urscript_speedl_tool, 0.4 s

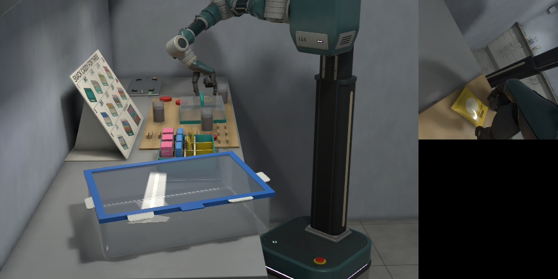R -21 600 2273, 9 97 -24, 94 0 35, 36, tips 15 12 124, 15 82 125, 6 44 74, -10 41 66, -21 39 59. Base. Camera 644, -1 33 94, 100 2 0

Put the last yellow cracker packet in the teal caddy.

speedl(in_tool([0.013, 0.001, 0.049, 0.00, 0.01, 0.00]), a=5)
rq_move(159)
set_thumb([0.000, 0.000, 0.000])
set_index([0.000, 0.000, 0.000])
set_middle([0.000, 0.000, 0.000])
set_ring([0.000, 0.000, 0.000])
set_little([0.000, 0.000, 0.000])
set_base([0.000, 0.000, 0.000])
